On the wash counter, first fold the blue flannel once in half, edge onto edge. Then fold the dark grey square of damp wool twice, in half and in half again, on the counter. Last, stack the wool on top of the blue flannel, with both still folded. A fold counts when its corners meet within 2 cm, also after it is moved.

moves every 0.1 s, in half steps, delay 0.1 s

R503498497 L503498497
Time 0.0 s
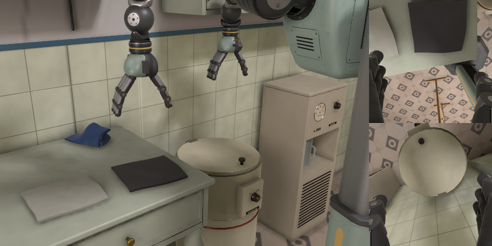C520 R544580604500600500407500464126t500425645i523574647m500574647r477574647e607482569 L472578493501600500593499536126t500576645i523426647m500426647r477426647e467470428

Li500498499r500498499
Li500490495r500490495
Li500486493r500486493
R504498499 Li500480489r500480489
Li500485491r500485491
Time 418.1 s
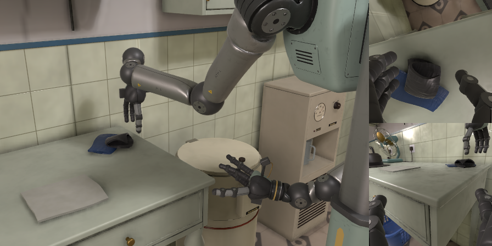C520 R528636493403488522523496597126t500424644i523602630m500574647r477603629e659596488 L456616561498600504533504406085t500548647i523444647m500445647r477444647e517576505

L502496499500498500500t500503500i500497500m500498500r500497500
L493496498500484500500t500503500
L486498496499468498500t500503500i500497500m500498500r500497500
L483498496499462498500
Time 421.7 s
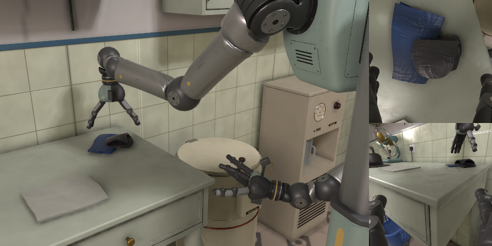C520 R528636493403488522523496597126t500424644i523602630m500574647r477603629e659596488 L436616560501600500600499507126t500584640i523414641m500418643r477415641e500571499

L502500499
L503512500
L501524502500502503500
L500530503500504503500
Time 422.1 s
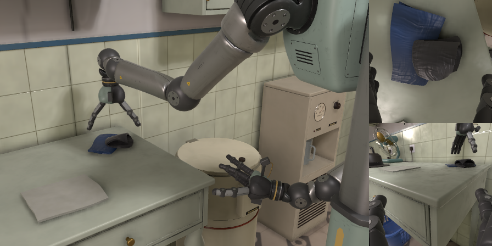C520 R528636493403488522523496597126t500424644i523602630m500574647r477603629e659596488 L436618560501600500600499507126t500585640i523414641m500415641r477415641e500571499

L500530503
L500528503500502500500
L500528503501504502500
L500528503
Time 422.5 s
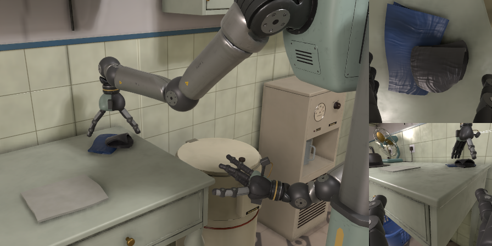C520 R528636493403488522523496597126t500424644i523602630m500574647r477603629e659596488 L436625561500600500600500505126t500585640i523414641m500415641r477415641e499571498

L500528503
L500516500500502500500
hold
hold
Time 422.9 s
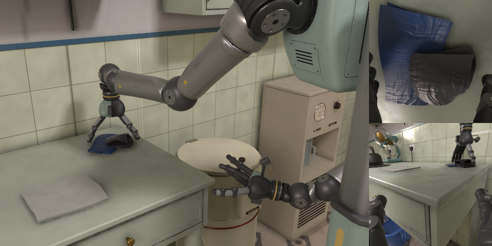C520 R528636493403488522523496597126t500424644i523602630m500574647r477603629e659596488 L435630562500600500600500503126t500585640i523414641m500415641r477415641e498571497

hold
L504506499
L506514500500500497500
L504516499500500494500
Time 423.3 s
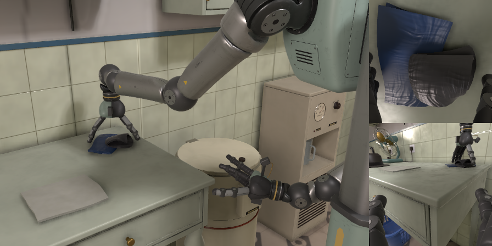C520 R528636493403488522523496597126t500424644i523602630m500574647r477603629e659596488 L436632562501600500600499503126t500585640i523414641m500415641r477415641e498571498

L503512500500500494500e484484506
L503508500
hold
L503498497
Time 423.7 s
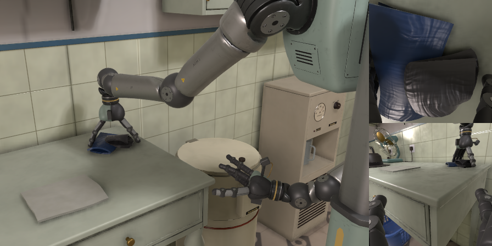C520 R528636493403488522523496597126t500424644i523602630m500574647r477603629e659596488 L436634562503600500600497503126t500585640i523414641m500414641r477415641e496569498

hold
hold
hold
Lt500494503
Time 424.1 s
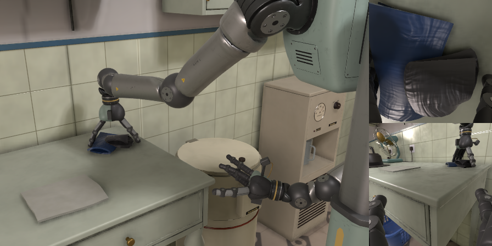C520 R528636493403488522523496597126t500424644i523602630m500574647r477603629e659596488 L436634562503600500600497503126t500585640i523414641m500414641r477415641e496569498

Lt500501499
hold
Lt500503498
hold
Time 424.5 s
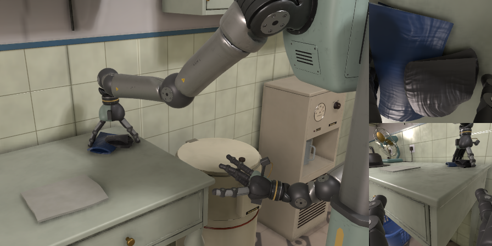C520 R528636493403488522523496597126t500424644i523602630m500574647r477603629e659596488 L436634562503600500600497502126t500585640i523414641m500414641r477415641e496569498

hold
hold
hold
hold
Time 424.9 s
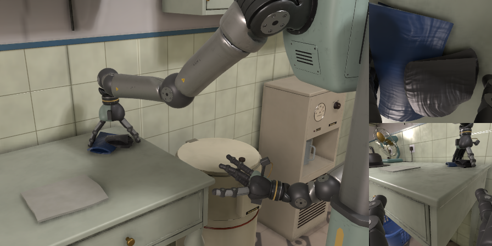C520 R528636493403488522523496597126t500424644i523602630m500574647r477603629e659596488 L436634562503600500600497502126t500585639i523414641m500414641r477415641e496569498

L499500498
L495500497
L492500497500498497500
L493500498
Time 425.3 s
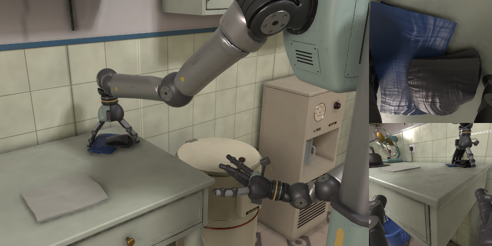C520 R528636493403488522523496597126t500424644i523602630m500574647r477603629e659596488 L435634562503600500600497503126t500586639i523414641m500414641r477415641e495568498

Lm500501500
Lr500501501
Lr500502502
Lm500501501r500503502
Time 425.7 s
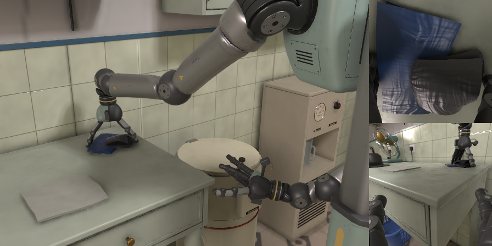C520 R528636493403488522523496597126t500424644i523602630m500574647r477603629e659596488 L434634562503600500600497503126t500586639i523414641m500415641r477415641e494567499

Lt500497502m500502502r500502501
Lm500503502
Lm500502502r500501500
L503502497r500499499
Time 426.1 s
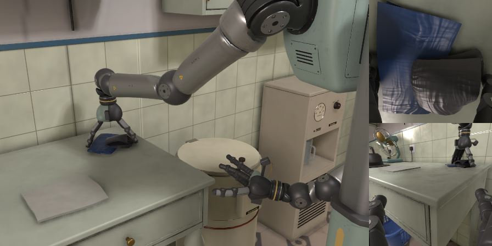C520 R528636493403488522523496597126t500424644i523602630m500574647r477603629e659596488 L434634562503600500600497503126t500584641i523414641m500415642r477415642e494567499

Lm500501500
Lm500497498r500498499
Li500501500
Lm500497498
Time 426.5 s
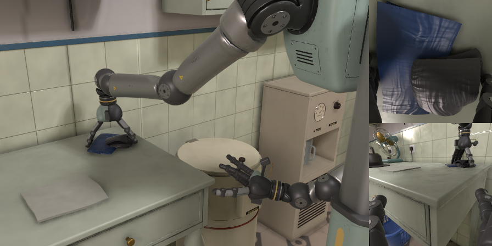C520 R528636493403488522523496597126t500424644i523602630m500574647r477603629e659596488 L434634562503600500600497503126t500583641i523414641m500413641r477413640e494567499

Lm500501500r500501501
Li500501501m500501500r500503502
Li500503502m500502501r500504503
Lm500504502r500505503
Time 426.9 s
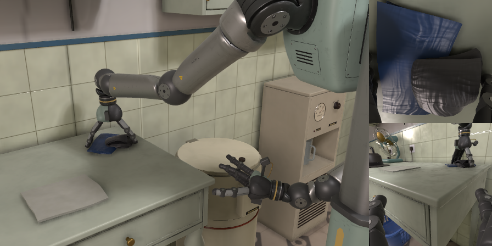C520 R528636493403488522523496597126t500424644i523602630m500574647r477603629e659596488 L433634562503600500600497503126t500583641i523414641m500413640r477414641e494567499

Li500503502m500506503r500504502
Lm500504502r500501500
hold
L506500498
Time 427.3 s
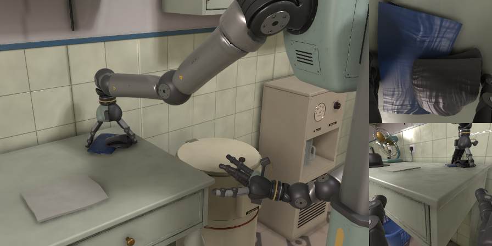C520 R528636493403488522523496597126t500424644i523602630m500574647r477603629e659596488 L433634562503600500600497503126t500583641i523415642m500416641r477415641e494567498

L509498498i500499499m500499500r500499500
Li500498499m500500501
Li500498499m500501501
L504498499m500501501r500500499
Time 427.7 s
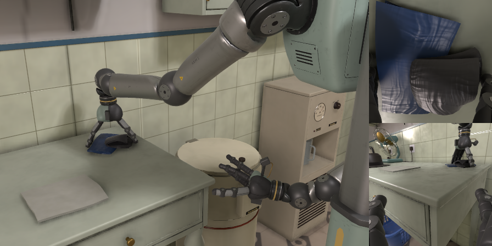C520 R528636493403488522523496597126t500424644i523602630m500574647r477603629e659596488 L434634562504600500600496503126t500583641i523413640m500414641r477413641e494567498

Li500501500r500497498
Lt500498501i500503501m500500499r500498498
Li500504502r500502501
Li500505503
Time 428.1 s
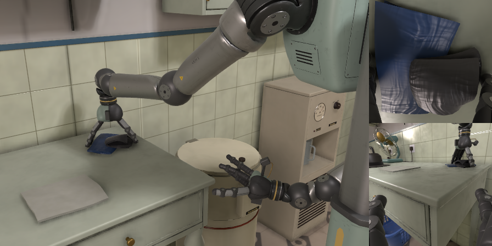C520 R528636493403488522523496597126t500424644i523602630m500574647r477603629e659596488 L434634562504600500600496503126t500582641i523414641m500414641r477412640e494567499

Lm500502501
Li500503502m500503502
Li500503502m500502501
Lm500501501
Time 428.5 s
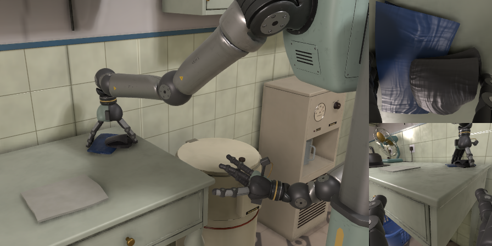C520 R528636493403488522523496597126t500424644i523602630m500574647r477603629e659596488 L434634562504600500600496503126t500581642i523415642m500415641r477414641e494567499

Lm500502502
Lm500503502
hold
Li500502501m500502501
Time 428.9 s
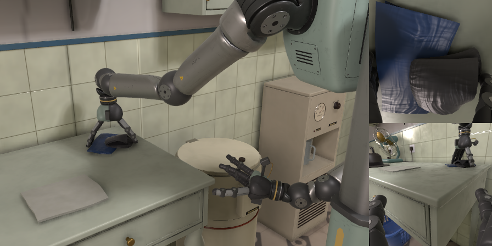C520 R528636493403488522523496597126t500424644i523602630m500574647r477603629e659596488 L434634562504600500600496503126t500581642i523416642m500416642r477415641e494567499

Li500501500
Li500499499m500501500
Lt500498501m500499499
Lt500496502i500501500
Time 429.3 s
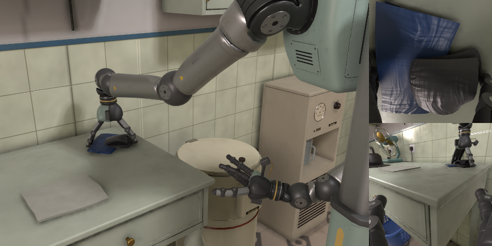C520 R528636493403488522523496597126t500424644i523602630m500574647r477603629e659596488 L434634562504600500600496503126t500581642i523415641m500416642r477415641e494567499

Li500501501m500499499
Li500502502m500499500r500502501
Li500503502m500501501
Li500504502m500503502r500503502
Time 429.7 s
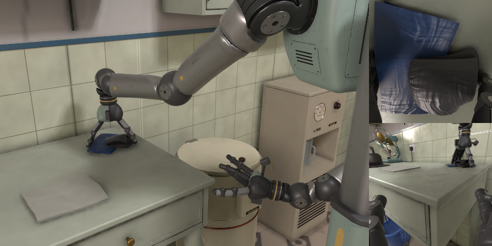C520 R528636493403488522523496597126t500424644i523602630m500574647r477603629e659596488 L434634562504600500600496503126t500578643i523415642m500414641r477415641e494567499

Lr500503502
Lm500504502
Lr500502501
Lr500501500
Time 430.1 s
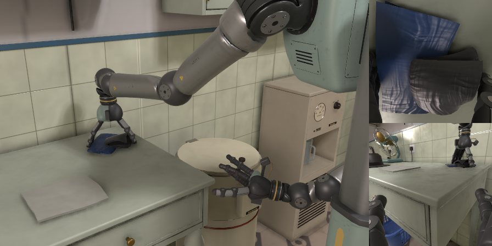C520 R528636493403488522523496597126t500424644i523602630m500574647r477603629e659596488 L434634562503600500600497503126t500578643i523416642m500416642r477416642e494567499

Li500501500m500501501r500499500
Lm500500501r500498499
Li500500499m500499500r500498499
hold
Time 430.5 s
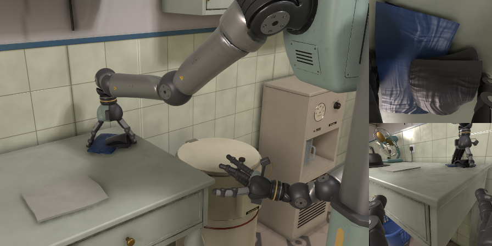C520 R528636493403488522523496597126t500424644i523602630m500574647r477603629e659596488 L434634562503600500600497503126t500578644i523416642m500416642r477415642e494567499

hold
L504494499500502506500i500503502m500497498r500501500
L507488499501502510500
L510484499499502511500m500497498
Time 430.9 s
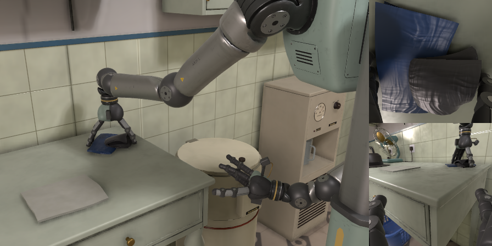C520 R528636493403488522523496597126t500424644i523602630m500574647r477603629e659596488 L434634562501600500600499502126t500578644i523417642m500414641r477415642e495568498

L511484498499500511500i500499500m500500499
L509488498m500502501
Li500498499
Li500498499m500502501
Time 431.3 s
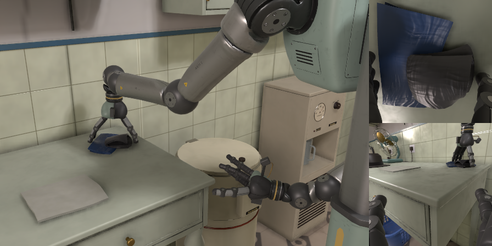C520 R528636492403488522523496597126t500424644i523602630m500574647r477603629e659596488 L436631562495600500600505503126t500578644i523417642m500414641r477416641e498572496

hold
hold
hold
hold
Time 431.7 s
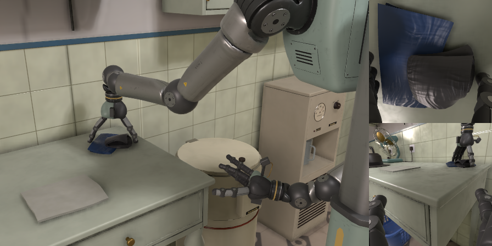C520 R528636493403488522523496597126t500424644i523602630m500574647r477603629e659596488 L436631562495600500600505503126t500578644i523416642m500416642r477416641e498572496

L509496498
L513494500500500503500
L516492500
L516494500
